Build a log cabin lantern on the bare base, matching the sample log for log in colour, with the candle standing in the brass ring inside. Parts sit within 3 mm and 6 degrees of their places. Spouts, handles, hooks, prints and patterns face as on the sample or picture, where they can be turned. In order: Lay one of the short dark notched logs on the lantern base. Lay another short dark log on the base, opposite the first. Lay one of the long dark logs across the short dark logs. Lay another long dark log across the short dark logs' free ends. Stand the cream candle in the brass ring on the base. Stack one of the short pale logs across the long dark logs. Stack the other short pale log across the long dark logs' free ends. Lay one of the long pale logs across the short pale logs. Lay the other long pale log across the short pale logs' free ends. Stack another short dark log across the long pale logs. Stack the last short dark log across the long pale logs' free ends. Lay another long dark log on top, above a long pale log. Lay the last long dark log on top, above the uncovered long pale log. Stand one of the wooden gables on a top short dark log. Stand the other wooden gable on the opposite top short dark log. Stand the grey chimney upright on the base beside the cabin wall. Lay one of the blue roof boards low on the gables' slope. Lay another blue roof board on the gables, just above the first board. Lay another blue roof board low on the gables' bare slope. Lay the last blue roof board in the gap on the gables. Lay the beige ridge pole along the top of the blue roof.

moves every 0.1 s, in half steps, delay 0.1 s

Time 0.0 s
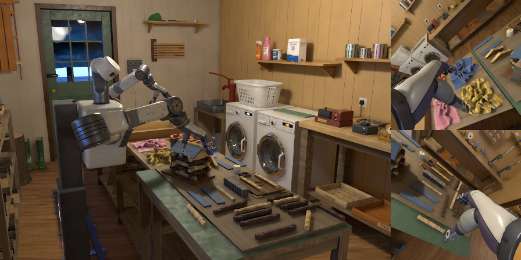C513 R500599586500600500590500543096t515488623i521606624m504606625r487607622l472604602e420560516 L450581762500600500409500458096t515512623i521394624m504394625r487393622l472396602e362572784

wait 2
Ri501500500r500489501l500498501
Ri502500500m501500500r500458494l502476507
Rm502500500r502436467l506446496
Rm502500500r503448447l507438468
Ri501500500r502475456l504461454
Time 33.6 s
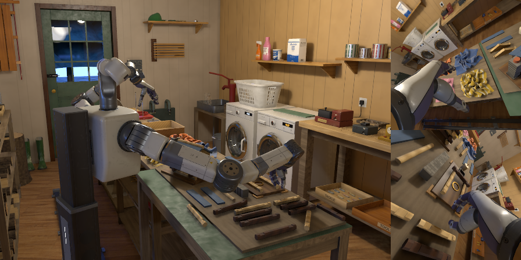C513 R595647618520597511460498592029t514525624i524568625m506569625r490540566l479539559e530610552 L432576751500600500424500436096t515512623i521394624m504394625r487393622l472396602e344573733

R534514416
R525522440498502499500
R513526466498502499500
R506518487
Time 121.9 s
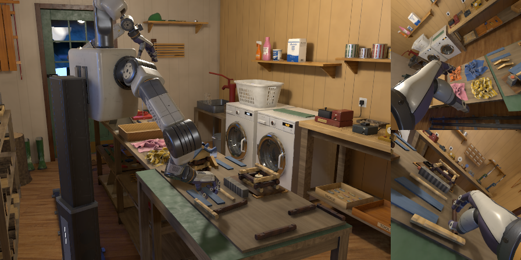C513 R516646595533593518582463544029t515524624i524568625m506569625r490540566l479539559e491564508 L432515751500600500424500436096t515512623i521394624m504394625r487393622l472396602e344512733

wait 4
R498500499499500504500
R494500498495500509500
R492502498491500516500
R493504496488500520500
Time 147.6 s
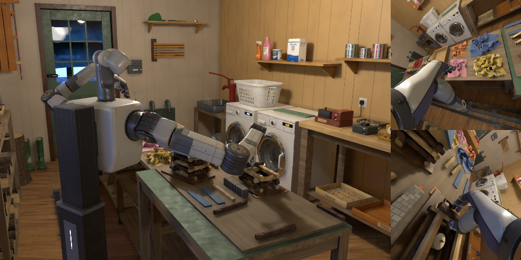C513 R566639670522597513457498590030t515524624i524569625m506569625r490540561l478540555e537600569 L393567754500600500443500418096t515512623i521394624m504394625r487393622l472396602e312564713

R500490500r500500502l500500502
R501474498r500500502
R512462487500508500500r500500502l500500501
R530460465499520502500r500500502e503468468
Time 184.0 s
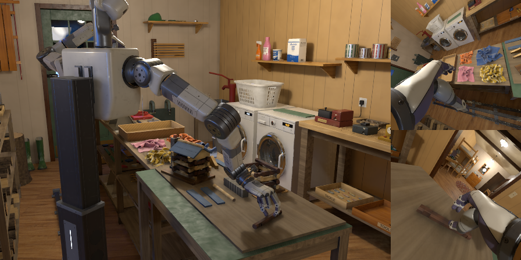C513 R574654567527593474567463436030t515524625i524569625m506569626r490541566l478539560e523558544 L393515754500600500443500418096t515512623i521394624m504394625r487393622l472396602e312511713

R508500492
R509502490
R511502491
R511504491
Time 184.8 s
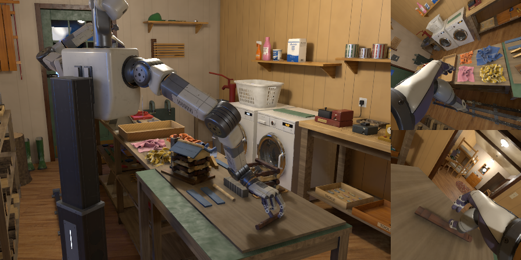C513 R577654564526593474567463436028t515526624i524569625m506569626r490541566l478539560e524557543 L392515754500600500443500418096t515512623i521394624m504394625r487393622l472396602e312511713

R502462501
R500466500
R500480500
hold
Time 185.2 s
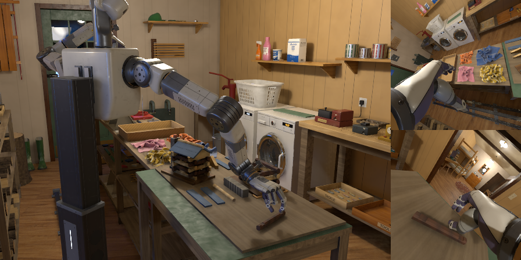C513 R578647563527593474567463436029t515525624i524569625m506569626r490541566l478539560e525551541 L393515754500600500443500418096t515512623i521394624m504394625r487393622l472396602e312511713

R500500500
hold
hold
hold
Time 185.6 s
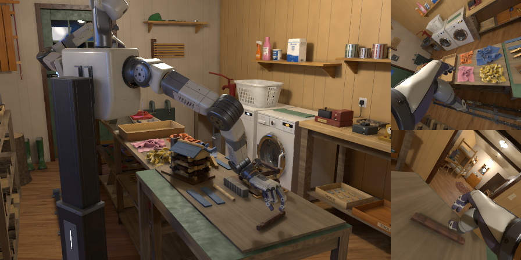C513 R578646563527593474567463436029t515525624i524569625m506569626r490541566l478539560e525550541 L393515754500600500443500418096t515512623i521394624m504394625r487393622l472396602e312511713

hold
hold
hold
R499500502
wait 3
R499500502503500503500
R499502504509502507500
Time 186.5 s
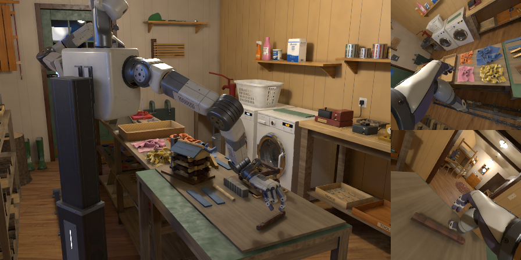C513 R577646564526593474567463436029t515525624i524569625m506569626r490541566l478539560e525550541 L393515754500600500443500418096t515512623i521394624m504394625r487393622l472396602e312511713

R497502503513502512500
R495504503516500517500
R495506505521500520500
R494508507523502523500
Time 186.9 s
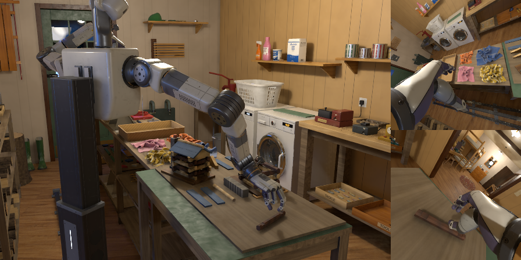C513 R576647565517597483570476432029t515525624i524569625m506569626r490541566l478539560e526547540 L393515754500600500443500418096t515512623i521394624m504394625r487393622l472396602e312511713

R495510505521502520500
R496514505520500518500
R497520503515500514500
R499522502508500508500
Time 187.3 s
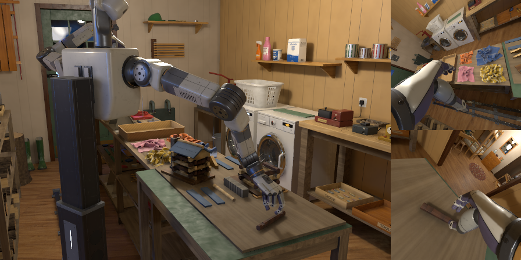C513 R575650567503600498571496430029t515524624i524569625m506569626r490541566l478539560e527541538 L393515754500600500443500418096t515512623i521394624m504394625r487393622l472396602e312511713

R498518501
R500508500
hold
hold
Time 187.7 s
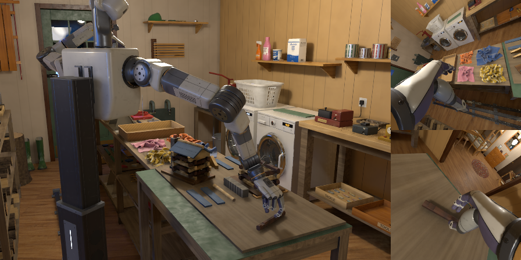C513 R575653567501600500571499430029t515524624i524569625m506569626r490541566l478539560e527543538 L393515754500600500443500418096t515512623i521394624m504394625r487393622l472396602e312511713

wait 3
R498518499499500502500
R498536499
R498538499e497530512
R500530500
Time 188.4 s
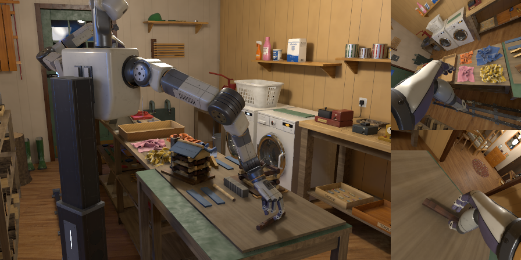C513 R574656567500600500571500430029t515524624i524569625m506569626r490541566l478539560e526546539 L392515754500600500443500418096t515512623i521394624m504394625r487393622l472396602e312511713

R500516500
hold
hold
hold
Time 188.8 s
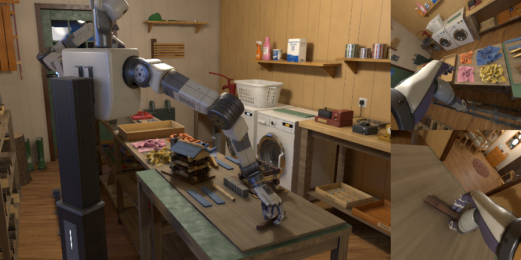C513 R574661567500600500571500430029t515524624i524569625m506569626r490541566l478539560e526549541 L393515754500600500443500418096t515512623i521394624m504394625r487393622l472396602e312511713

hold
Rt500505500i500495500m500494500
hold
Ri500495500m500494500
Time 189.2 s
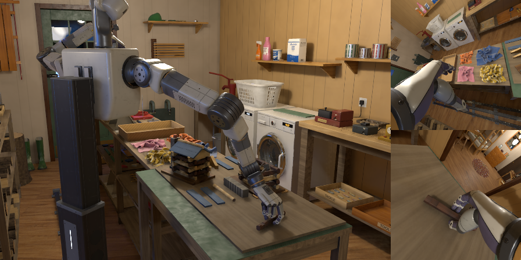C513 R574660567500600500571500430025t515527624i524566625m506566626r490541566l478539560e526549541 L393515754500600500443500418096t515512623i521394624m504394625r487393622l472396602e312511713

Rt500504500i500495500m500494500
Rt500503500i500495500m500494500
Rt500504500i500495500m500494500
Rt500499500i500495500m500500499
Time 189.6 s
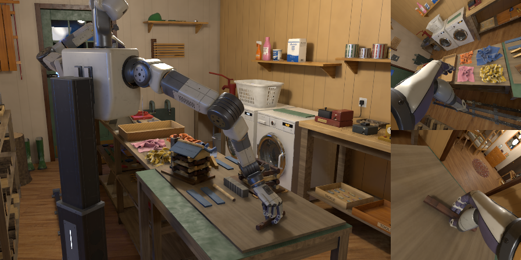C513 R574660567500600500571500430016t515530625i524561626m507560626r490541566l478539560e526549540 L393515754500600500443500418096t515512623i521394624m504394625r487393622l472396602e312511713

R500502500t500505498i500499499m500497498
Rt501511497i499497498m499495497r500500498l501501498
Rt501517495i499495497m499493497r500500497
R500490500l501501497
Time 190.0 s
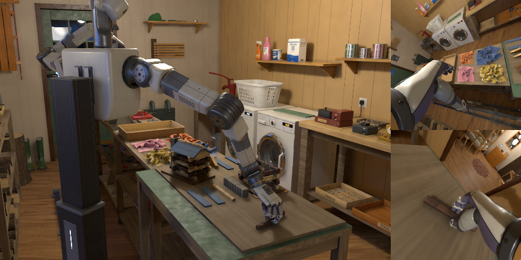C513 R574661567500600500571500430014t515530624i524560625m506559625r490541565l479539559e526549541 L393515754500600500443500418096t515512623i521394624m504394625r487393622l472396602e312511713

R500472500t501514496i499494498m500493497r500500497l501500497
R502446501r500500497
R501424502l500500498
R501406513500494500500r500500497l500500498
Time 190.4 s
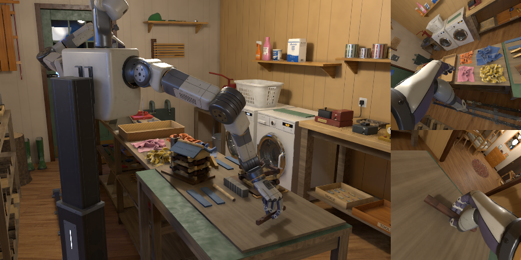C513 R574653567500600500571500430013t515531624i524560625m507559625r490541561l479539556e527544539 L393515754500600500443500418096t515512623i521394624m504394625r487393622l472396602e312511713

R497400532499486502500
R493414554499476502500r500501497l500501498
R493438579502468501500
R493464592502462501500
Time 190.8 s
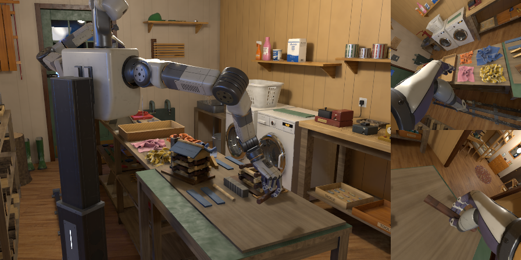C513 R573634575500600500579500439013t515531624i524560625m507559625r490541558l479540553e529528537 L392515754500600500443500418096t515512623i521394624m504394625r487393622l472396602e312511713

R492482595500462500500r500501498l500501498
R492490595500460500500
R492494595500460500500
R492492595500460500500
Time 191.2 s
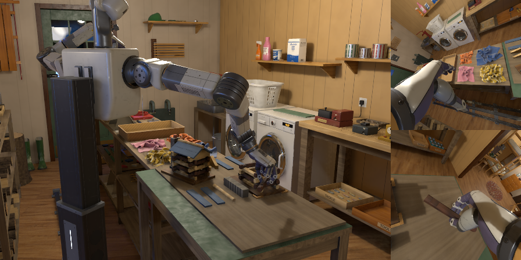C513 R572630594500600500593500463013t515531624i524560625m507559625r490542556l478541551e529532539 L393515754500600500443500418096t515512623i521394624m504394625r487393622l472396602e312511713

R490492595500462500500
R490492595502462501500
R492494595502460501500
R492494595502460501500
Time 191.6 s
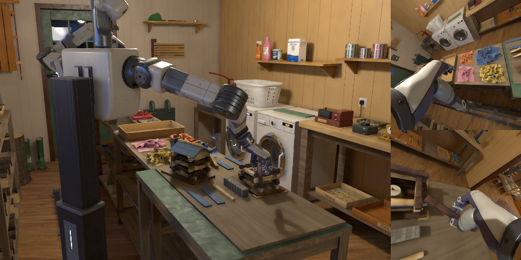C513 R570629614499600500600501490013t515531624i524560625m507559625r490542556l478541551e530542543 L392515754500600500443500418096t515512623i521394624m504394625r487393622l472396602e312511713

R493494593501462498500
R493492593501462498500e505534541
R490494595500460500500
R491498591500462500500
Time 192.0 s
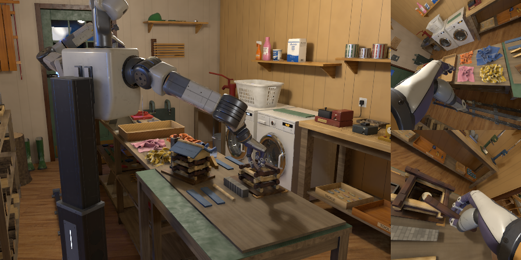C513 R568627634500600500598500519013t515531624i524560625m507559625r490542556l478541551e530551550 L393514754500600500443500418096t515512623i521394624m504394625r487393622l472396602e312511713

R491504587502464501500
R493512569502472501500
R497522543500482500500
R499524518500492500500
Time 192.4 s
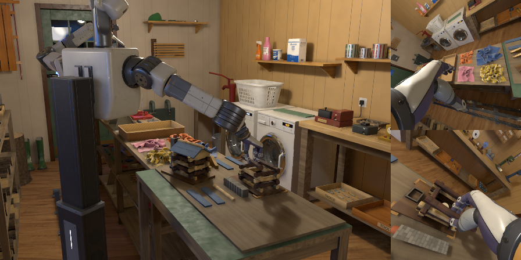C513 R567629650499600500591501541013t515531624i524560625m507559625r490542556l478541551e531557559 L393515754500600500443500418096t515512623i521394624m504394625r487393622l472396602e312511713

R498514506
R500504500
hold
hold
hold
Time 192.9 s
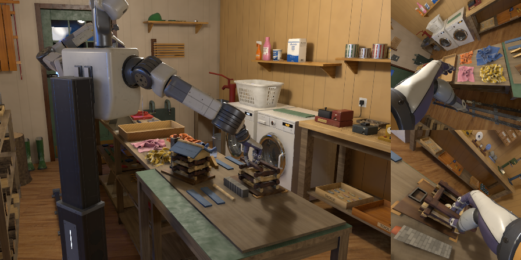C513 R567631651499600500591501542013t515531624i524560625m507559625r490542556l478541551e530560562 L393515754500600500443500418096t515512623i521394624m504394625r487393622l472396602e312511713

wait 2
R501510498501496498500
R502520501499494496500
R502518501
hold
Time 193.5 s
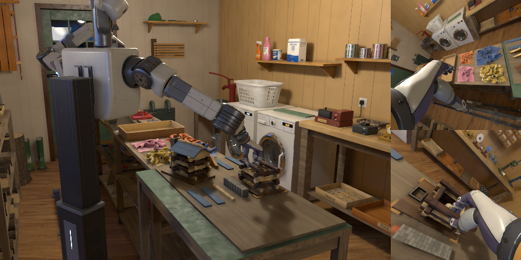C513 R567634651501600499589499545013t515531624i524560625m507559625r490542556l478541551e530560562 L393515754500600500443500418096t515512623i521394624m504394625r487393622l472396602e312511713

R500506500
R500510500
R500510500
hold
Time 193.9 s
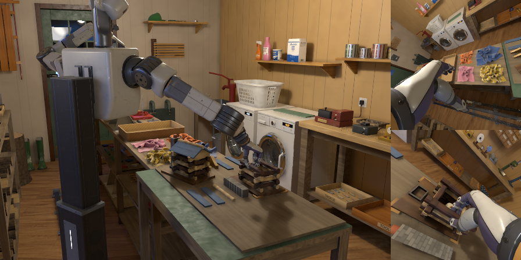C513 R567636651501600499589499545013t515531624i524560625m507559625r490542556l478541551e529561562 L393515754500600500443500418096t515512623i521394624m504394625r487393622l472396602e312511713

R500502500
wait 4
Rt500507498i499497499m500497499
Rt500499500i500499500m500499500
Rt500498500i500502500m500502500
Rt500496500i500504500m500504500
Rt500493500i500509500m500511500r500499502l500499501
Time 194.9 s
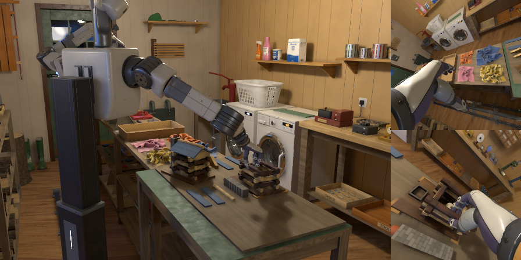C513 R567636651501600499589499545017t515529624i524561625m507561625r490542556l478541551e529562562 L393515754500600500443500418096t515512623i521394624m504394625r487393622l472396602e312511713

Rr500499506l501497503
Rt500497500m500506500r500500505l501498505
Rr500499503
Rr500500502l500500502
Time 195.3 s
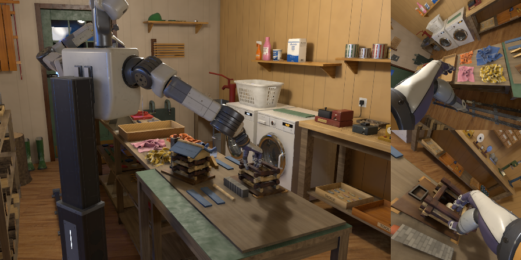C513 R567636651501600499589499545031t515523624i524569625m507570626r490541561l479539555e529562562 L393515754500600500443500418096t515512623i521394624m504394625r487393622l472396602e312511713

Rr500500502l500500502
R500490500r500500502
R499474502r500500502l500500502
R489460518r500500502l500500502
R469456543
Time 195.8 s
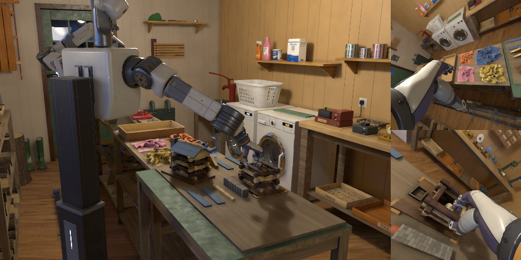C513 R567634652501600499589499545031t515523624i524569625m507570625r490541563l479539557e529561562 L393515754500600500443500418096t515512623i521394624m504394625r487393622l472396602e312511713

R450466567r500500502
R440482581l501500501e496530565
R433494591
R435498594
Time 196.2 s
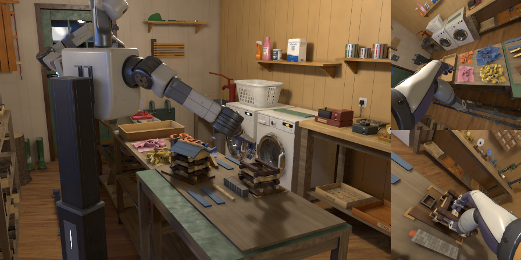C513 R558627663501600500589499545031t515523624i524569625m507570625r490541566l479539559e529564570 L393515753500600500443500418096t515512623i521394624m504394625r487393622l472396602e312511713

R433502593
R433502591499500502500
R433502591e475524591
R435500592
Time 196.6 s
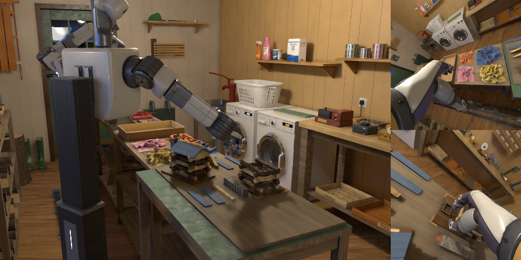C513 R544627683501600499589500545031t515524624i524569625m507570625r491541566l479539560e525572588 L393515754500600500443500418096t515512623i521394624m504394625r487393622l472396602e312511713

R433500591500498500500
R433500591
R433502591
R436502590e452500591
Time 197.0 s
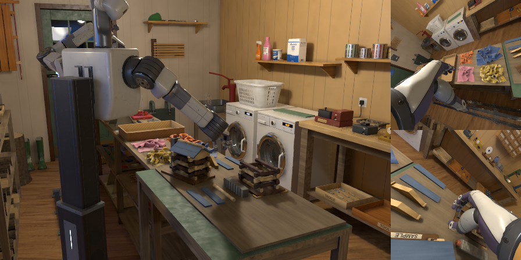C513 R531627702500600499589500546031t515524624i524569625m507570625r491541566l479539560e518576607 L393515754500600500443500418096t515512623i521394624m504394625r487393622l472396602e312511713

R436506588e448494589
R436516590e440492589
R444538576e437496576
R460562555502500501500e441500556
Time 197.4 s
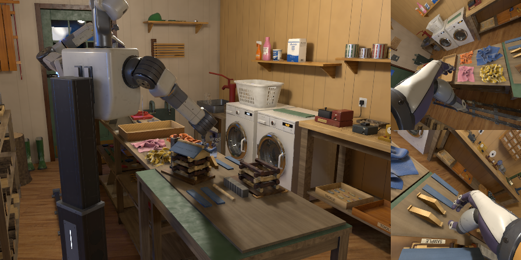C513 R517629720500600499589500545031t515524624i524569625m507570625r491541566l479539560e506575626 L393515754500600500443500418096t515512623i521394624m504394625r487393622l472396602e312511713

R477570531
R491558510
R500538500
R503518497
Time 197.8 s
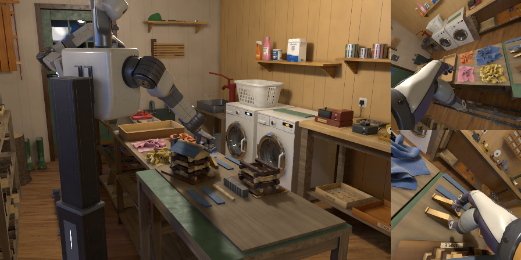C513 R511641728500600499589501546031t515524624i524569625m507570625r491541566l479539560e496576635 L392515754500600500443500418096t515512623i521394624m504394625r487393622l472396602e312511713

hold
R500502500
hold
hold
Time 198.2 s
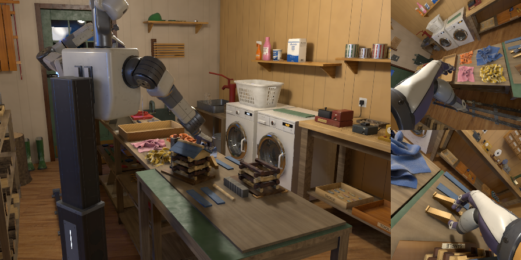C513 R512644728500600500589500546031t515524624i524569625m507570625r491541566l479539560e495576635 L393515754500600500443500418096t515512623i521394624m504394625r487393622l472396602e312511713

hold
hold
R501514498t500502500m499498500
R499528498t500507499i500497500m499496499r500500498l500501499
R496540499t500502500i500499500m500498500r500499500l500501500
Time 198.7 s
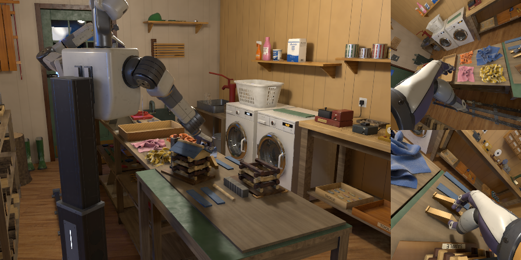C513 R512644728500600500589500545031t515524624i524569625m507570625r491541566l479539560e495576635 L393515754500600500443500418096t515512623i521394624m504394625r487393622l472396602e312511713

R498540499t500507499i499497500m500497499r500500499l500500499
R500534500t500501500i500499500m500499500r500500501l500500501
R500524500t500506499i500497500m500496499r499500499l500500499
Rt500497501i500500501m500501501r499500501l500500501
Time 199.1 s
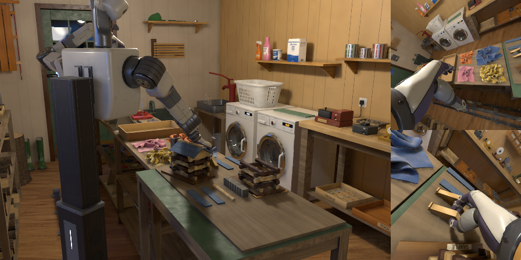C513 R511652728500600500589500545022t515530624i523567625m506566625r491540565l479539559e491577637 L392515754500600500443500418096t515512623i521394624m504394625r487393622l472396602e312511713

R500504500
R500500500i500501500r500500501
hold
hold
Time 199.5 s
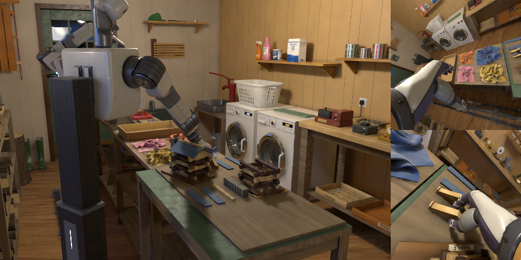C513 R511654728500600500589500546024t515527624i523566626m506567626r490540566l479539560e490577637 L393515754500600500443500418096t515512623i521394624m504394625r487393622l472396602e312511713

Rt500506500i500495500m500494500
hold
Ri500495500m500494500
Rt500505500i500494500m500494500
Rt500503499i500498499m500498499
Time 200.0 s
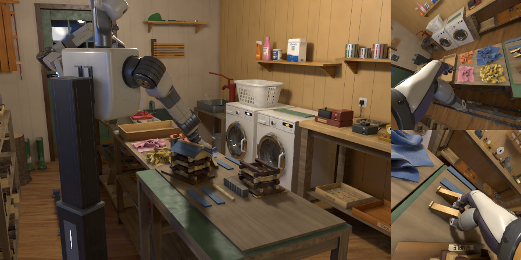C513 R511654728500600500589500545016t515531625i524562626m506562626r490540566l479539560e490577637 L393515754500600500443500418096t515512623i521394624m504394625r487393622l472396602e312511713

Rt500508498i499497499m500497498r500500498l500500498
Rt501512496i499496498m500495497r500500497
Rt501513496l501500497
R500490500i499494498m500493497r500500497l501501497
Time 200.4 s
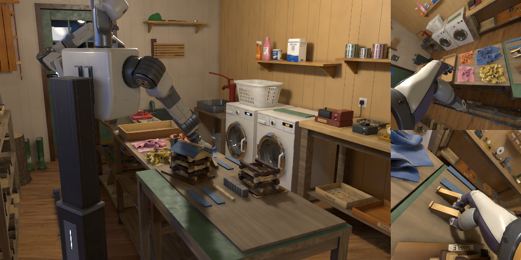C513 R511654728500600500589500545014t515532625i523561625m506562626r490540565l478539558e490577637 L393515754500600500443500418096t515512623i521394624m504394625r487393622l472396602e312511713

R500474500r500500497
R502448501i499493498l501500498
R502424501r500500497l500500498
R503406497500498500500e547486480
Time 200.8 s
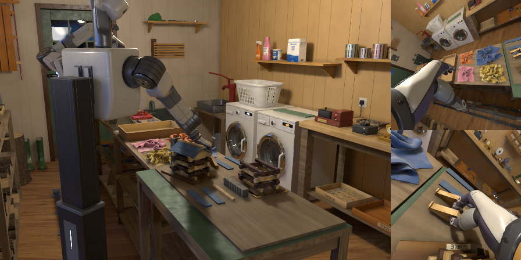C513 R511649728500600500589500545013t515533624i523561625m507561625r490540561l479540555e493577636 L393515754500600500443500418096t515512623i521394624m504394625r487393622l472396602e312511713

R510398488500494500500r500501497l500500498e557482474
R524404473500486500500
R540422453499476502500m499494498r500501498l500501498
R555444436499468502500
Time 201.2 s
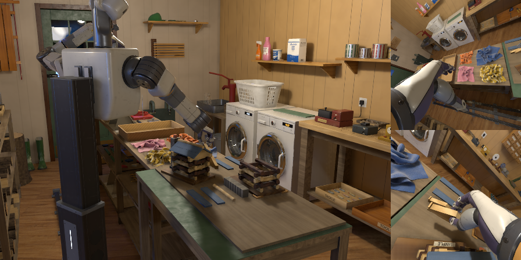C513 R513629725500600500587500550013t515533624i523561625m507561625r490541558l479540553e504575630 L392515754500600500443500418096t515512623i521394624m504394625r487393622l472396602e312511713

R561470428500462500500
R564486424500460500500i499494498r500501499l500501499e571482401
R563494424500462500500e563476401
R562496426500462500500e555470405
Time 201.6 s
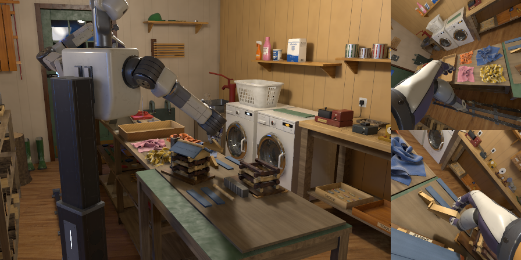C513 R525621711500600500572500570013t515533624i523561625m506561626r490541557l478541552e519572611 L393515754500600500443500418096t515512623i521394624m504394625r487393622l472396602e312511713

R562498426499462502500r499501499
R562496426499462502500
R564496426500462500500
R564496424500462500500
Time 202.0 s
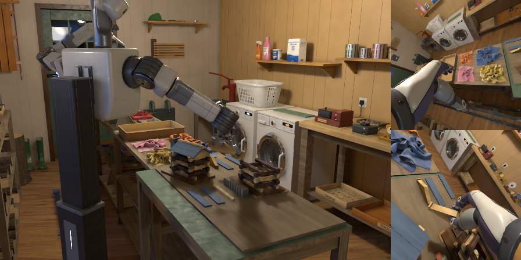C513 R538620696500600500550500587013t515533624i523561625m506561626r490542556l478542551e529566592 L393515754500600500443500418096t515512623i521394624m504394625r487393622l472396602e312511713

R564496426500462500500
R564496426500462500500
R562498426500462500500
R562496426499460502500
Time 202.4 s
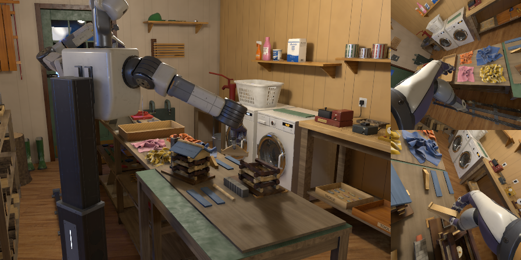C513 R551619681500600500525500597013t515533624i523561625m506561626r490543556l478542551e534557577 L393515754500600500443500418096t515512623i521394624m504394625r487393622l472396602e312511713

R561496428499460502500
R561496428500462500500
R562498426500462500500
R560498425500460500500
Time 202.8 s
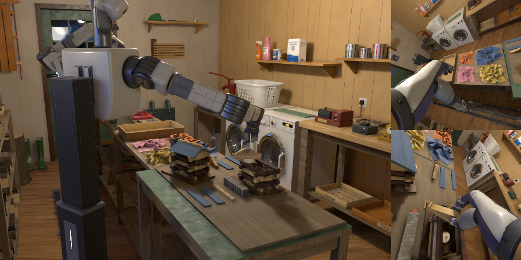C513 R563619667500600500501500600013t515533624i523561625m506561626r490543556l478542551e536551569 L393515754500600500443500418096t515512623i521394624m504394625r487393622l472396602e312511713

R562498426500460500500
R559502429500462500500
R558506433500464500500
R545514448500470500500
